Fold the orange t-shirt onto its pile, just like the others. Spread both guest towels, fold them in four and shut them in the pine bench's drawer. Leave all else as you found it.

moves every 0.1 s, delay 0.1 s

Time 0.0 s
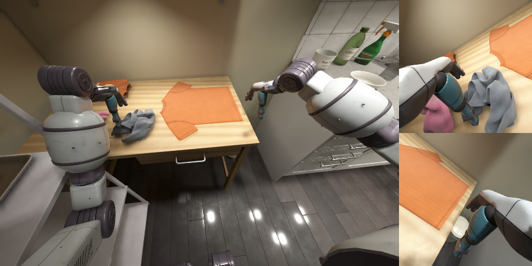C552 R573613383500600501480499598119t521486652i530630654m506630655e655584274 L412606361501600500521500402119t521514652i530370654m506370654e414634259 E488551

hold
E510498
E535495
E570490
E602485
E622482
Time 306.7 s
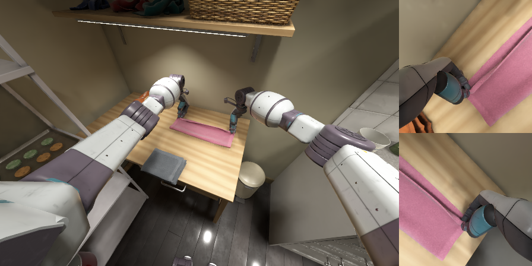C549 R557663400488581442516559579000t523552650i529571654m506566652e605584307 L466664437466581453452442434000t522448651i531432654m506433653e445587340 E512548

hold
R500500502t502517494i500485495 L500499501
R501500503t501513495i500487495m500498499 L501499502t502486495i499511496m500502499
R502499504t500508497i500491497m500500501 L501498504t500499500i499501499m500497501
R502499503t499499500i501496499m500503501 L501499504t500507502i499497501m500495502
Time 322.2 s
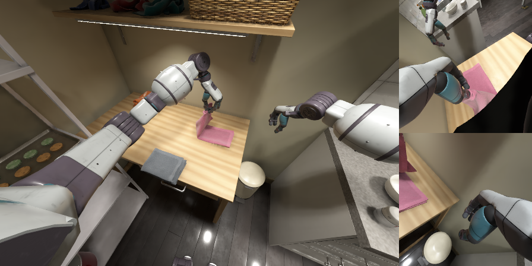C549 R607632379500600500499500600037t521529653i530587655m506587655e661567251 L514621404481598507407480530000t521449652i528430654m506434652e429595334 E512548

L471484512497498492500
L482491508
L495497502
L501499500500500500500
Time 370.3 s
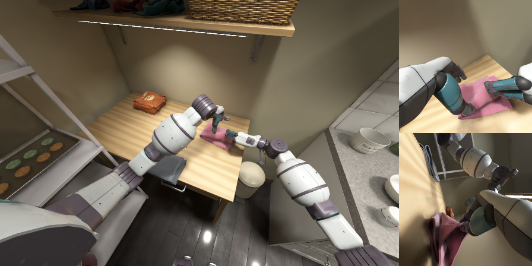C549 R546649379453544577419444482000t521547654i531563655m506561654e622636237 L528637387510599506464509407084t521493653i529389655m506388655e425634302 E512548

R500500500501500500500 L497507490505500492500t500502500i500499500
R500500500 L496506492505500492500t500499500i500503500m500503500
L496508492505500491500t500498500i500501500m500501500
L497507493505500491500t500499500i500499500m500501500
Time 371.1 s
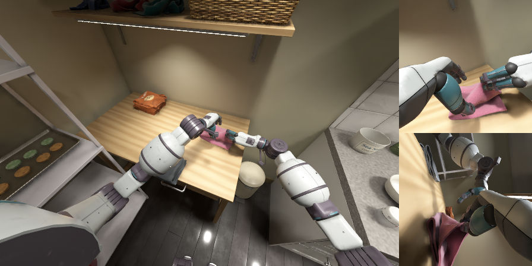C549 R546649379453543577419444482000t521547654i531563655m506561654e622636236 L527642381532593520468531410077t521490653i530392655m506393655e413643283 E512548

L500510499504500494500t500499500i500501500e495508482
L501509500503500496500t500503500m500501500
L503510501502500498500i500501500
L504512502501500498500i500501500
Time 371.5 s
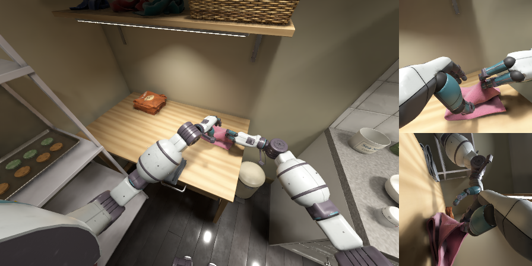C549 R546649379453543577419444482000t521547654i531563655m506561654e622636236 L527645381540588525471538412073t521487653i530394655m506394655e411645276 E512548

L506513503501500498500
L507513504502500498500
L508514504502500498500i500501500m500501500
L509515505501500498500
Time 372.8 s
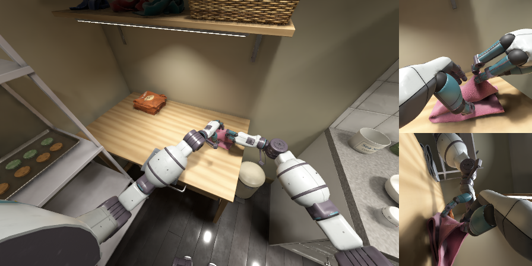C549 R546649379453543577419444482000t521547654i531563655m506561654e622636236 L533657385545585529473544414071t521488653i530397655m506396655e417649272 E512548

Lt500497500i500503500m500503500
Lt500493499i500505499m500504499
Lt500499500i500501500m500501500
Lt500497500i500502500m500502500
Li500502500
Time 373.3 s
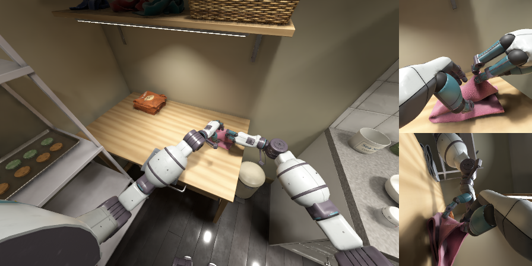C549 R546649379453543577419444482000t521547654i531563655m506561654e622636236 L533657385545585529473544414060t521482653i530402654m506401655e417649272 E512548

Lt500499500i500501500m500501500
Lt500495500i500503500m500502500
Lt500499500i500501500
Lt500498500i500502500
Lt500501500i500500501m500502500
Lt500499500i500501500
Lt500497500i500504500m500505500
Lt500495499m500502499
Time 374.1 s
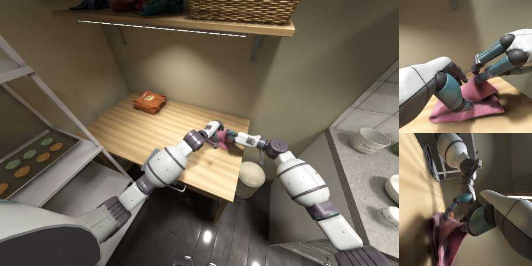C549 R546649379453543577419444482000t521547654i531563655m506561654e622636236 L533657385545585529473544414055t521479653i530404655m506404655e417649272 E512548

Lt500499500i500501500m500501500
Lt500498500i500503500m500503500
Lt500497500i500505500m500504500
Lt500496500m500505500
Lt500495500m500501500
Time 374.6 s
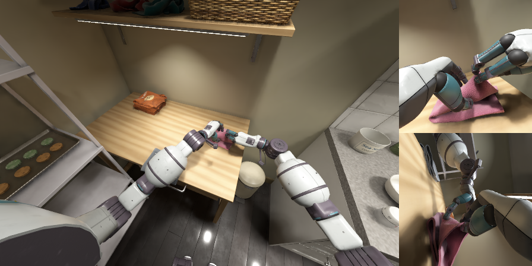C549 R546649379453543577419444482000t521547654i531563655m506561654e622636236 L533657385545585529473544414046t522475653i530410655m506408654e417649272 E512548

Lt501486498i500508498m500504499
Lt501481496i500512497m500506498
Lt501482495i500512497m500507498
Lt501486496i500510498m500507499
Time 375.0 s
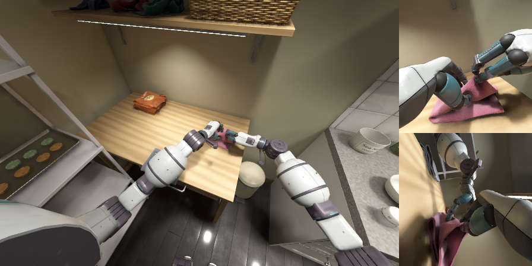C549 R546649379453543577419444482000t521547654i531563655m506561654e622636236 L533657385545585529473544414025t522462651i530419653m506413653e417649272 E512548

Lt501489497i500508498m500507499
Lt501490497i500508498m500506499
Lt501490497i500508498m500506499
Lt501489497i499510498m500505500
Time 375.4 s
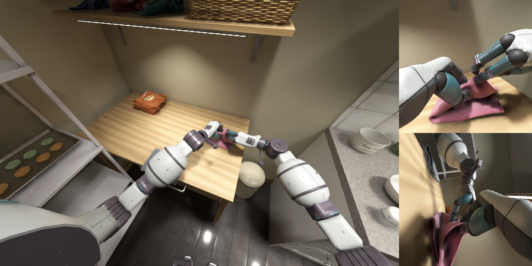C549 R546649379453543577419444482000t521547654i531563655m506561654e622636236 L533657385545585529473544414005t523450648i530427651m506422652e417649272 E512548

Lm500504500
Lt501487496i499512497m500505500
Lt501486495i500514496m500505499
Lt501485495m500505499
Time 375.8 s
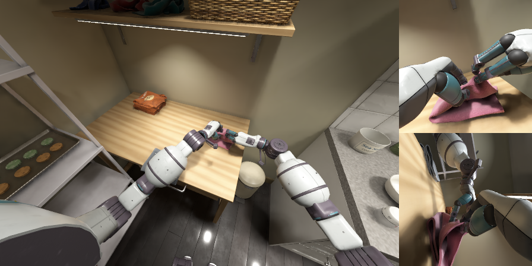C549 R546649379453543577419444482000t521547654i531563655m506561654e622636236 L533657385545585529473544414002t523449649i529427653m506427652e417649272 E512548

Lt501484494i500515495m500505499
Lt501483494i500515495m500505499
Li500516494m500506498
Lt501482493i499516494
Li499517494
Lt501482493
Lt502481493m501506498
hold
Lt501480492i499518493
Lm500506497
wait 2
R497499500t503529489i497481492m500492496
R494498500t502520493i498489495m500496497
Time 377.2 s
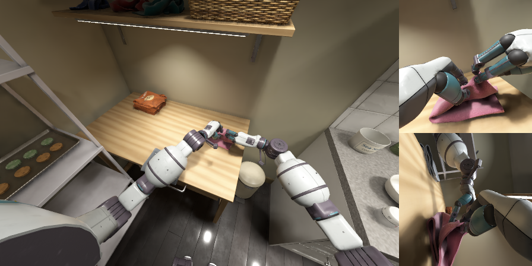C549 R546649379453543577419444482000t521547654i531563655m506561654e622636236 L533657385545585529473544414000t523449651i530428654m506430653e417649272 E512548

R493498500t500505498i497505500m500505499
R495498500t500504499i495505500m500503499
R497498499t501500500i497505499m500506500
R498498499i498501498
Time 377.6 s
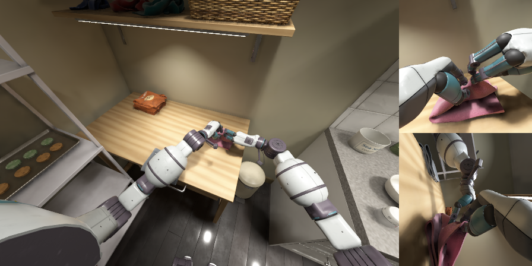C549 R544648379453543577419444482000t521549653i531568656m506566654e621636237 L533657385545585529473544414000t523449651i530428654m506430653e417649272 E512548

R499498499t501496499i498504498m501507500
R500498499499500500500t501497499i499501499m500502500
R503498498496500501500t501494499i499504500m500503500e508494501
R506497498494500503500t500496500i501503501m500502500e509492501
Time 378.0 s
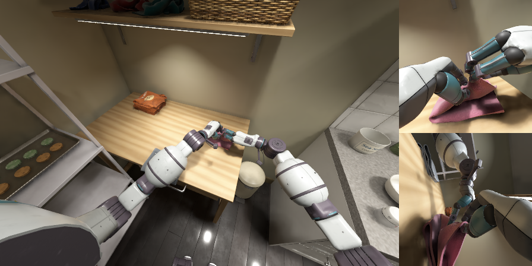C549 R543647378453543577419444482004t521547653i529571653m506571654e622636236 L533657385545585529473544414000t523449651i530428654m506430653e417649272 E512548

R511497497493500505500t500494501i501506501m500506500e510492500
R514497496492500505500t500497501i501503501m500503500e509493498
R517498495491500505500t500495500i500505500m500505500e510493497
R517496496492499505500t500499500i500501500m500501500e510493497
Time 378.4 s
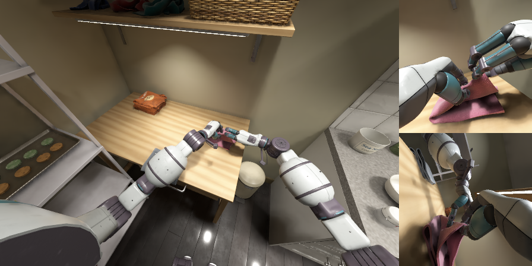C549 R547647377451548573422438488016t522540653i530576655m506576654e626633236 L533657385545585529473544414000t523449651i530428654m506430653e417649272 E512548

R517498496492500505500t500496500i500504500m500504500
R515500497492500505500t500498500i500501500m500502500
R512499498490500506500t500495500i500505500m500505500 L500499500499500499500
R510499499488501508500t500499500i500501500m500501500 L499499500497500497500
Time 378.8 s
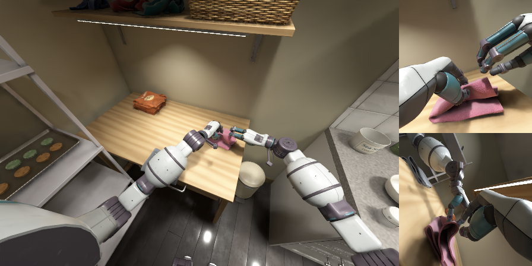C549 R554645375447553567427432496023t521537653i530580655m506579654e629630235 L533657385545585529473544414000t523449651i530428654m506430653e417649272 E512548

R509499500487502510500t500496500i500504500m500504500 L498500501497500496500
R509500500487502510500t500498500i500501500m500501500 L498499501497500496500
R509500500487502510500t500495500i500505500m500505500e505495500 L499499501497501497500
R510500501487502509500t500499500i500501500m500501500 L499497501497501497500
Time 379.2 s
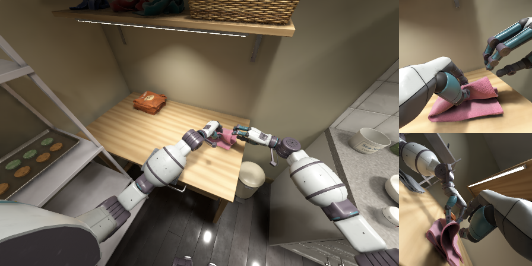C549 R557645374441556558436424510030t521533653i530583654m506583654e631629235 L533657385549583526475542413000t523449651i530428654m506430653e416649272 E512548

R510500501487502509500t500496500i500504500m500504500 L498497501497500497500
R509501502487502510500t500499500i500501500m500501500 L497498500497500497500
R509501502487502510500t500495500i500505500m500505500 L497497500497500497500
R508501502487501510500t500499500i500501500m500501500 L497496501497500497500
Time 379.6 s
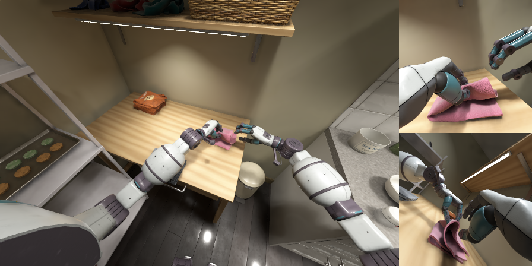C549 R561646375435558549447419526036t521530653i530586655m506586654e633627235 L532656385552582522476539411000t523449651i530428654m506430653e415648273 E512548

R509501503487501510500t500496500i500504500m500504500 L498496501496501496500
R509502503486502510500t500498500i500501500m500501500e497503501 L497496501496501496500
R508502504486502509500t500495500i500504500m500505500e497503501 L497496500497500497500
R507503504487502509500t500499500i500501500m500501500 L496496500497500497500
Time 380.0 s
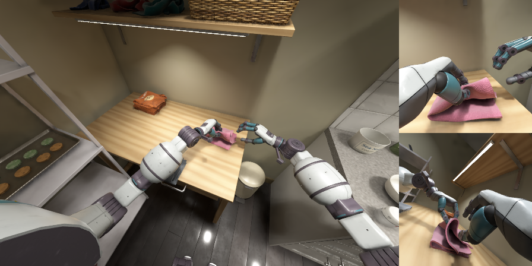C549 R564646375428557539459419542043t521527653i530590655m506590654e633627236 L532654386557580518477536410000t523449651i530428654m506430653e412647275 E512548

R508501504487502510500t500496500i500504500m500504500e497502502 L497495500497500497500
R508502505487502510500t500499500i500501500m500501500e494505501 L496494501497501496500
R507503505487502510500t500496500i500503500m500503500e495504502 L496495501497501496500
R506504505487502509500t501499500i500501500m500501500e498501503 L495494501497500497500
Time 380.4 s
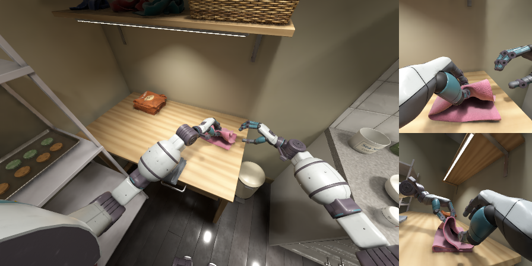C549 R567646377421553531472424558049t521523653i530593655m506593654e631628237 L530652385560578514478533408000t523449651i530428654m506430653e411646276 E512548

R507503506487502509500t501497500i500503500m500503500e497502503 L496493501497500497500
R506503506487502509500t500499500i500501500m500501500e493505503 L497493500497500497500
R505505507487502510500t500497500i500503500m500503500 L496495501497500497500
R504503508487502510500t500498500i500501500m500501500 L496493501497501496500
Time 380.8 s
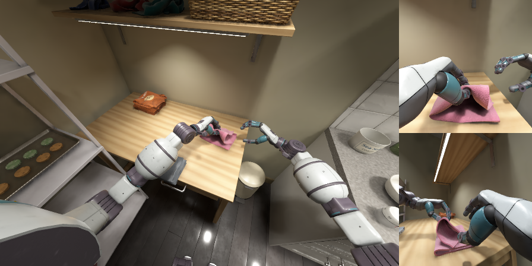C549 R569648378415547523483433572054t521521653i530595655m506596654e629629238 L529650385564576511480530407000t523449651i530428654m506430653e408644276 E512548

R504505507487502509500t500497500i500503500m500502500 L495494501497501496500
R504505507488502509500 L496494501497500497500
R503503504492501506500e497502503 L498495500498500498500m501506497
hold
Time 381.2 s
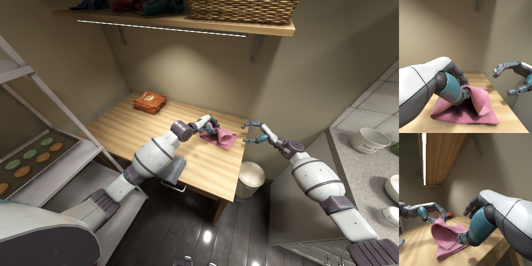C549 R571649381410540518492444582058t521519653i530597655m505597654e628629240 L528647386567574508480528406000t523449651i530428654m506430653e406643277 E512548

R500500500
hold
hold
hold
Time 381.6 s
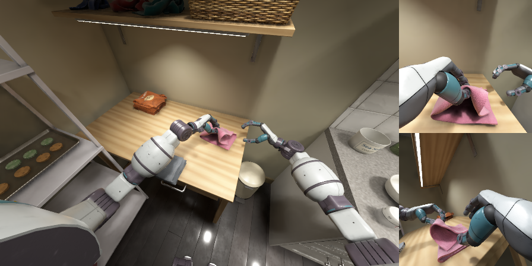C549 R571649382409537517494448585060t521518653i530598655m505598654e628629241 L527646386568573507481527406000t523449651i530428654m506430653e406643278 E512548

R499500500 L500500501499500500500
R499500500t500499500i500501500m500502500 L499499502
R498500500t500498500 L498497503498500499500
R498500501t500499500 L497496503497500498500
R498500501t500497500i500502500m500502500 L497494504495500498500
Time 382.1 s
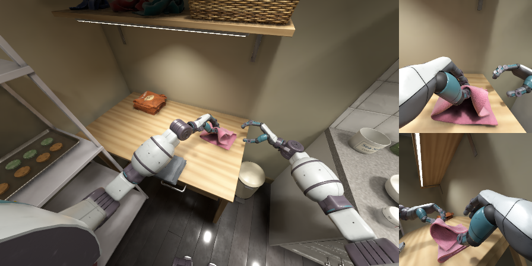C549 R571649382409537517494448585061t521517653i530599655m505599654e627630241 L527646386568573506481526405000t523449651i530428654m506430653e406642278 E512548

R498500501t500499500m500501500 L496493505494500498500
R497500501t500496500i500504500m500503500 L496491507494500498500
R496500502t500499500i500501500m500501500 L495492508494500497500
R496500502t500496500i500504500m500504500 L495491508493500497500
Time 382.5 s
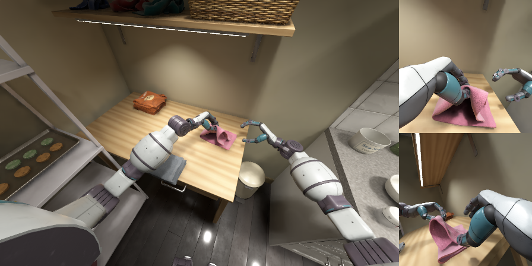C549 R570649382409537517494448585065t521516653i530601655m505601654e627630241 L526644388570571501481520404000t523449651i530428654m506430653e405640282 E512548

R496501502t500499500i500501500m500501500 L495491508492500497500
R496500501t500496500i500504500m500504500 L496490508493500497500
R496500501t500499500i500501500m500501500 L496491507493500497500
R497500501t500496500i500504500m500504500 L495493507493500497500
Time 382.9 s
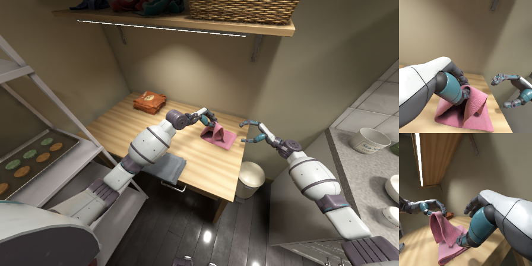C549 R568649383409537517494448585071t521512653i530604655m505604654e626630242 L524639391574567494482510402000t523449651i530428654m506430653e404638286 E512548

R497500501t500499500i500501500m500501500 L495492507494500497500
R498500501t501495500i500504500m500504500 L496494505495500498500
R498500501t501498500i500501500m501501500 L497495504496500499500
R498500501t500496500i500504500m501504500 L498496503497499499500
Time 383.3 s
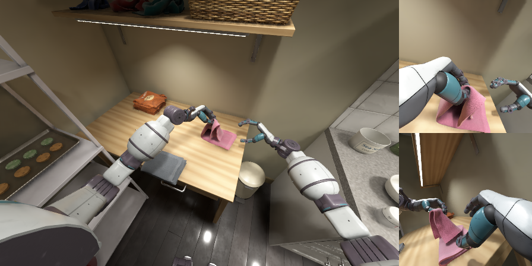C549 R567649383409537517494448585077t521509653i530607655m505607654e626630242 L522636393576564488482502402000t523450651i530429654m506430653e404636289 E512548

Rm500503500 L499497502
hold
Rt500499500
L500500500
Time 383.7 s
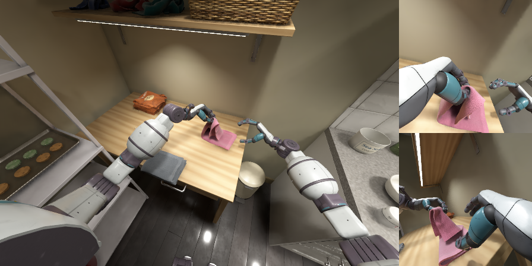C549 R566649383409537517494448585084t521506653i530611655m506611654e625631242 L522635394577562487483500401000t523450651i530429654m506430653e404635290 E512548

hold
hold
hold
hold
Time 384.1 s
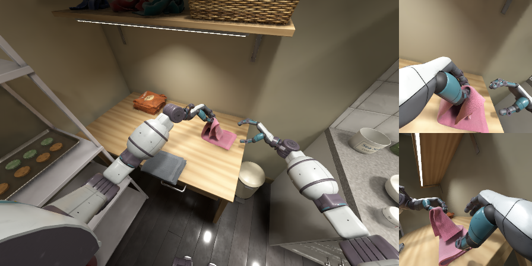C549 R566649383409537517494448585085t521505653i530611655m506611654e626631242 L522635394577563487483500401000t523450651i530429654m506430653e404635290 E512548

hold
hold
hold
hold
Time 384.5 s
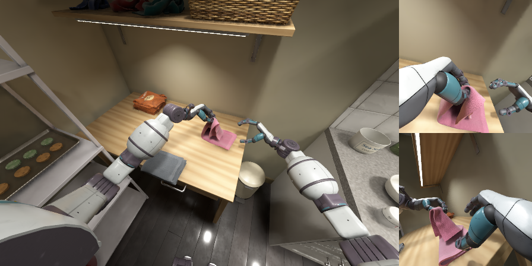C549 R566649383409537517494448585085t521505653i530611655m506611654e625631242 L522635394577563487483500401000t523450651i530429654m506430653e404635290 E512548

hold
R497499493497506502500
R495497487495512505500t500499500
R493496482494515506500
R492494483494515507500
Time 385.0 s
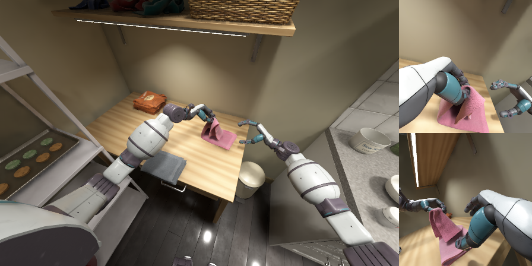C549 R565649381409536522502451587085t521505653i530611655m506611654e627632236 L522635394577563487483500401000t523450651i530429654m506430653e404635289 E512548

R491496484493515507500
R490499485493516507500m500501500e497508467
R489498487494516506500
R489497487494515506500
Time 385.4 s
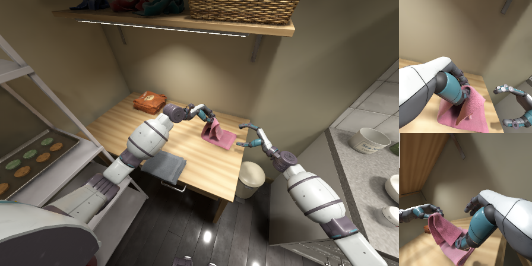C549 R563647376412531536522459588086t521505653i530611655m506611654e628634222 L522635394577562487483500401000t523450651i530429654m506430653e404635290 E512548

R489497487494515507500
R489498488494515507500i500501500
R488499489494515507500
R488498491494515506500
